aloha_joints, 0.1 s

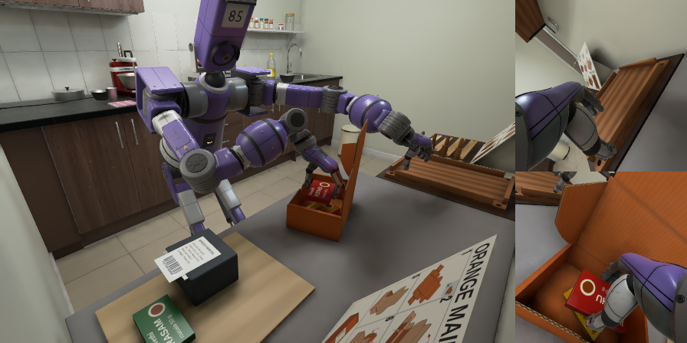R joints 96 7 -64 99 35 -92 49, 526 110 846, -2 -1 -100, 91 42 -3, 65, tips 16 8 124, 20 87 125, 4 89 125, -12 89 121. L joints 120 45 -92 65 34 -95 87, 638 481 871, -9 36 -93, -34 -89 -31, 63, tips 15 -8 124, 21 -86 126, 4 -86 125, -12 -86 122. Torso joints 308. Base. Camera 959 -481 1238, -71 56 -43, 62 78 0
[2.089, 0.789, -1.610, 1.137, 0.596, -1.665, 1.526, 0.65, 0.015, -0.008, 0.124, 0.021, -0.086, 0.126, 0.004, -0.086, 0.125, -0.012, -0.086, 0.122, 1.679, 0.118, -1.115, 1.725, 0.610, -1.602, 0.847, 0.68, 0.016, 0.008, 0.124, 0.020, 0.087, 0.125, 0.004, 0.089, 0.125, -0.012, 0.089, 0.121, 0.308, 0.000, 0.000, 0.000]

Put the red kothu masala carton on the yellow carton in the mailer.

[2.089, 0.789, -1.610, 1.137, 0.596, -1.665, 1.526, 0.66, 0.015, -0.008, 0.124, 0.021, -0.086, 0.126, 0.004, -0.086, 0.125, -0.012, -0.086, 0.122, 1.635, 0.125, -1.142, 1.703, 0.568, -1.547, 0.844, 0.52, 0.016, 0.027, 0.123, 0.020, 0.077, 0.125, 0.004, 0.083, 0.124, -0.012, 0.085, 0.121, 0.308, 0.000, 0.000, 0.000]
